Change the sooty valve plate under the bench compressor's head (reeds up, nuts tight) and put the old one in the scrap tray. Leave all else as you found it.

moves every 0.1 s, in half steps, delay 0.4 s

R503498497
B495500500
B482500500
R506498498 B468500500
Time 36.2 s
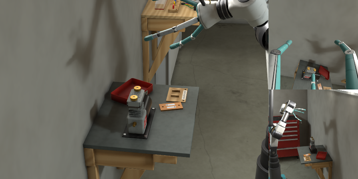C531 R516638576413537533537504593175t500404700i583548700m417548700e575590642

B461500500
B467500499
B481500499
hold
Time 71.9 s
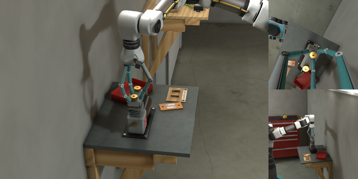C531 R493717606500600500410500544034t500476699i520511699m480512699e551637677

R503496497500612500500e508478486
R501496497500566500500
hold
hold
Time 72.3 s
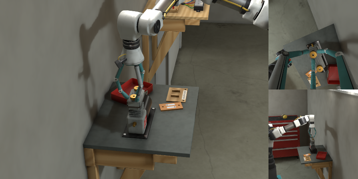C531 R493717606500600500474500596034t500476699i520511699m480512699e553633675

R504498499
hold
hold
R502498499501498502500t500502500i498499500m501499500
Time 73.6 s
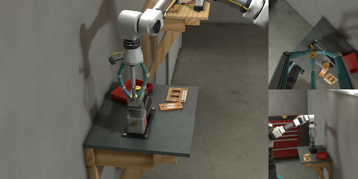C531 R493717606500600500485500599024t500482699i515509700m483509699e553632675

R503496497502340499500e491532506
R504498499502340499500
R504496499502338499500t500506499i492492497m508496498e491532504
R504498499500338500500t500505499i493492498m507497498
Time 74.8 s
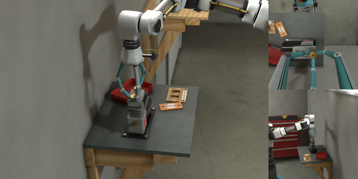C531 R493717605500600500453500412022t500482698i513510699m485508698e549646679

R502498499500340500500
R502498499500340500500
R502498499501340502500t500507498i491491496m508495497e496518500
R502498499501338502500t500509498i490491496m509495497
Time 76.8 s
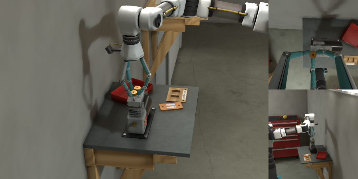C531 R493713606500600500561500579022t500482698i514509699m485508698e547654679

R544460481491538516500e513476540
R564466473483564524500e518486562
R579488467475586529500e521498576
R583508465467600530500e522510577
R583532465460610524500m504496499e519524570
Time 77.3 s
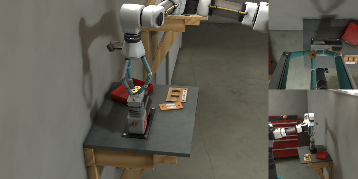C531 R494709605497600499566503575022t500482698i514509699m485508698e548651681

R578554468455618516500e512540553
R564576471452624504500
R552590473451630491500
R541600478455634479500t500508498i491493497m507495498
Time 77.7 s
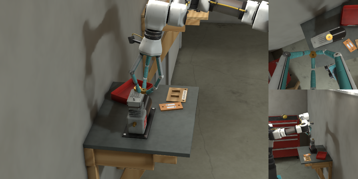C531 R505709599478597490591524534022t500482698i514509699m485508698e551651692

R529602480460634470500t500510497i490492496m508494497
R519600484473630463500i489492496m509493497e485568472
R512594487483624457500e482558460
R506588489493618455500e481548445
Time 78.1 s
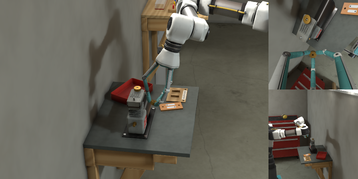C531 R513722595469594484590523463021t500482698i514509699m485508699e551661696

R502586489501610454500e481546441
R499586492508596460500t500509497i491492496m507495497
R500588494508578467500t500507498i494494498m504497498
R500580496509552479500
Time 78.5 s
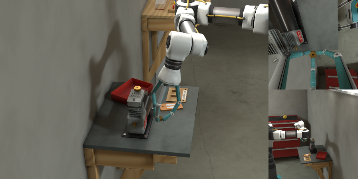C531 R516737594481598490549500413021t500482698i513509699m485507699e549670691

R501568497505528490500m505496498
R502550499
R502534499
R502520499
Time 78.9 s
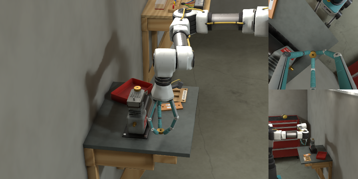C531 R517751593498600499504499400022t500482698i514509699m485508698e546677682

hold
hold
hold
hold
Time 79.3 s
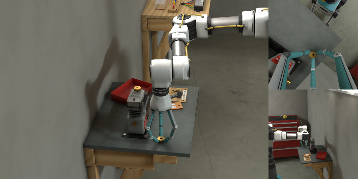C531 R517758593500600500499500400022t500482698i514509699m485508698e547681681

hold
R501498497t500503499i497497499m502498499
R501496497t500499500i500500501m500500501
Ri501500500m499500500
R501492497t500499500i501501500m499501500
R502478499t500498500i502501499m498501499
R502458499500504500500t500497500i503501500m497502500
R503428501496522506500t500497500i505502500m496502500
R504406500491544514500t500498501i505502501m497502501e504456533
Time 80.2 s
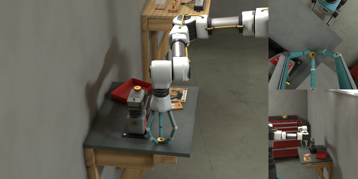C531 R517758593500600500500500400025t500480698i515510699m484509699e547681681

R506400504484572519500t500498501i504501500m497502501
R505404507477594524500
R504412509470608522500t500499500i501500500m499501500
R502416510463614521500t500499500
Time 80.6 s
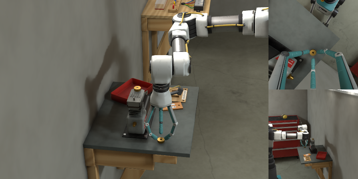C531 R517750593497600498491498400034t500477699i520512699m480511699e547678682

R501416513459618516500
R498416516457622510500e517496545
R491416521458628502500e513490534
R486414525458632493500e509484522
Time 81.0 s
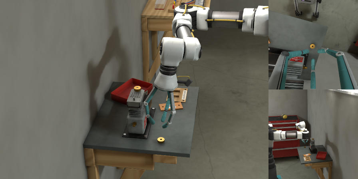C531 R516736594482598490444481420037t500475699i522513699m478512699e549673691

R479416530458632486500e507484517
R474420538460632481500e506484515
R466428545463632478500e505482513
R460438552469630471500e502480506
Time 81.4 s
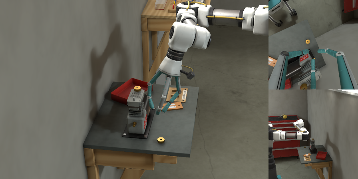C531 R514722597469594485409466477038t500475699i522513699m478512699e551672697

R455452554476626466500e499476496
R451464556483622462500e498454490
R452478558491620461500e499438487
R450488558495616461500e500428485
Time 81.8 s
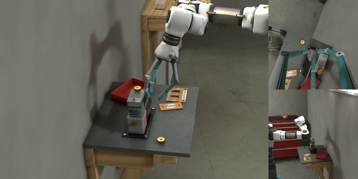C531 R509711604470595487415480548038t500475699i522513699m478512699e551669699

R451502560501608463500e500444483
R451516560503594469500e500450483
R461534548504566477500e500474489
R476546531501540487500e503492501
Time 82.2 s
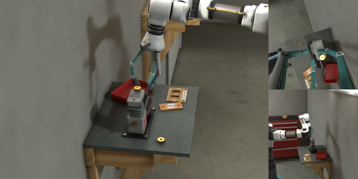C531 R502707614485599495460499592038t500475699i522513699m478512699e551661697

R491546514e500510504
R498538505
R501524502
R502510499
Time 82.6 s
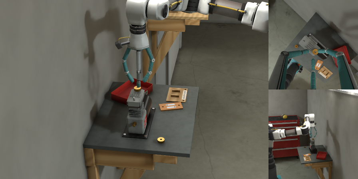C531 R496712622499600500501500600038t500475699i522513699m478512699e551655695

hold
hold
hold
R501500497t500505500i496498500m504498500
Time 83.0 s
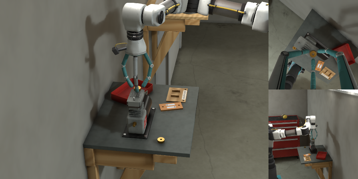C531 R496717623500600500504500600038t500475699i522513699m478512699e551657696

R501502497
R501504497t500505500i496497500m504498500
R501504497t500504500i496497500m504498500
R503502497t500502499i497498499m503499499
R503500497502492499500t500506498i492496497m508496497
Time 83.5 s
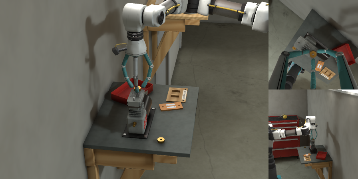C531 R495717623500600500504500600030t500479699i519511699m481511699e551657696

R501500497502452499500t500509497i490494496m511493496
R501500497502404499500t500506499i493496498m508495498
R502500499500366500500
R504500499500348500500t500505499i494495498m510496497e497514499
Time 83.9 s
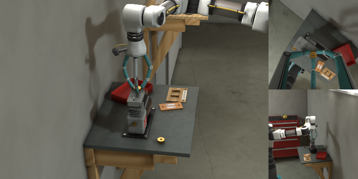C531 R495718623500600500503500600023t500482699i515508699m484509699e551657696

R502498499500340500500t500506498i493494497m511496497
R502498499501338502500t500508497i491493496m512496496
R502498499501336502500t500509497i489493496m513495496e501506502
R502498499500336500500
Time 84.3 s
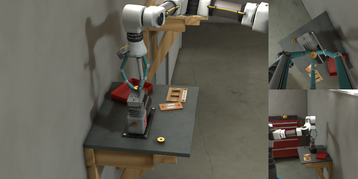C531 R496718623500600500448500586022t500483699i514509699m484508699e551659695

R502498499500336500500i490493496
R501498497500338500500i489493496
R501498497500338500500
R501498497502338499500e499506498
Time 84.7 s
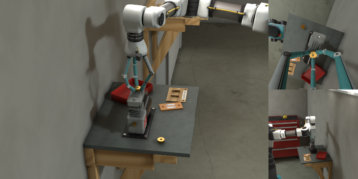C531 R496718623500600500401500516021t500483698i514508698m485508699e551660695

R501498497502336499500
R501498497500336500500
R502498499500336500500
R502498499500336500500e501508502
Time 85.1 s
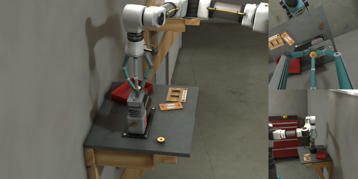C531 R496718623500600500424500435021t500483698i515508698m485508699e550662695

R502498499500336500500
R501498497500338500500
R501498497500338500500e500506500
R501498497501338502500
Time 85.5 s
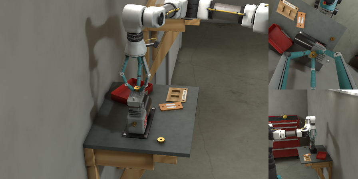C531 R496718623500600500501500400021t500483698i515508699m485509699e550663695

R501498497501336502500
R504498499501336502500
R501498497500336500500e500486500
R501498497500336500500e503476503
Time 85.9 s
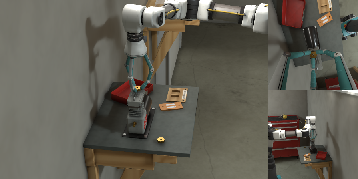C531 R495718623500600500577500436021t500484698i515508699m485509699e550664694

R502498499500336500500
R502498499500344500500
R502498499500386500500
R502498499501432502500
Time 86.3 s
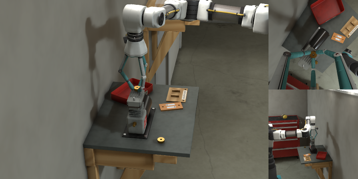C531 R495718623500600500598500518021t500484698i515509699m485509699e550663695

hold
Rt500507498i489491496m513495496
R502498499500498500500
hold
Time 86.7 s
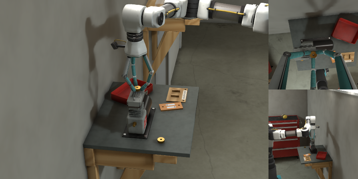C531 R495718623500600500565500576021t500484698i514508699m485509699e550663695

R501498497500502500500t500506499i492494497m510497497
R501496497500512500500t500502499i497498499m503499499e500494500
R501494497500528500500t500499500i500501500m499500500
R501494497500566500500i501501500m499500500
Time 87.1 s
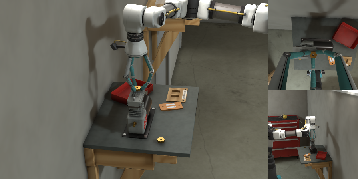C531 R496718623500600500562500579021t500483698i514508699m485509699e550663695

R502494499500604500500t500498500i501501500m498501500
R504496499500634500500t500498500i502501500m498501500e500492500
R504496499500650500500
R503498497500656500500i501501500
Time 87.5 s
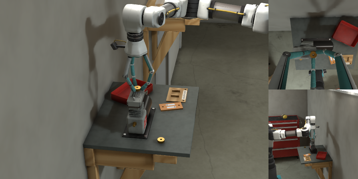C531 R495717623500600500571500570025t500481699i516509699m483510699e550662695

R503498497500660500500t500499500i502501500m499501500e503488501
R503498497500660500500t500498500i502502500
R501498497500662500500m499501500
R501498497500660500500t500498501
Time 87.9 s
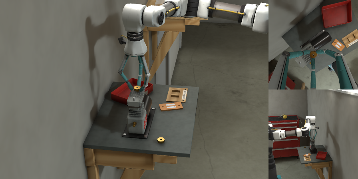C531 R495717623500600500600500503029t500480699i518510699m482511699e551661695

R502498499500660500500e499490498
R502498499500660500500
R504496499500662500500i501500501
R504498499500662500500e503486501
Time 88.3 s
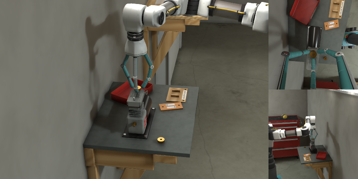C531 R495717623500600500568500427033t500477699i520512699m480512699e551659695

R503498497500660500500m499500500
R501498497500660500500
R503496497500660500500
R501498497500662500500e502488499
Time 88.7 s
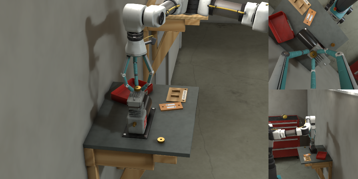C531 R495717623500600500489500401034t500476700i521512700m480512699e551657695

R502498499500662500500
R502498499500660500500
R503498497500660500500e502486499
R501498497500660500500
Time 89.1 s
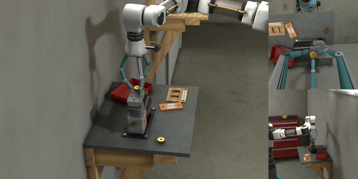C531 R496717623500600500418500443035t500476700i521512700m479512699e551655695

R501498497501660502500
R502496499501660502500e504480500
R504496499501660502500
R504496499498662501500
